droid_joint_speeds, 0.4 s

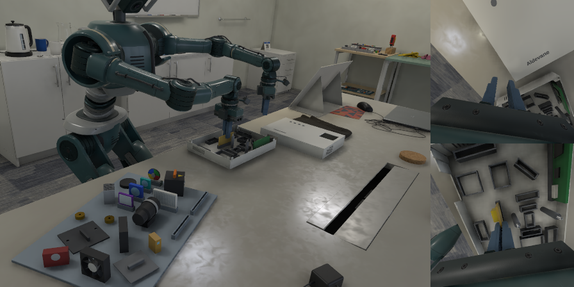R joints 75 -4 -88 73 -105 88 11, 435 101 59, 0 0 -100, 91 -41 0, 3. L joints 88 49 -94 76 90 -84 48, 543 333 109, 0 0 -100, 35 -94 0, 22. Torso joints 332. Base. Camera 738 -1168 578, -24 89 -40, 95 29 7

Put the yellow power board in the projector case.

[0.00, 0.00, 0.00, 0.00, 0.00, 0.00, 0.00, 0.84, 0.00, 0.00, 0.00, 0.00, 0.00, 0.00, 0.00, 0.80, 0.000, 0.000, 0.000, 0.000]
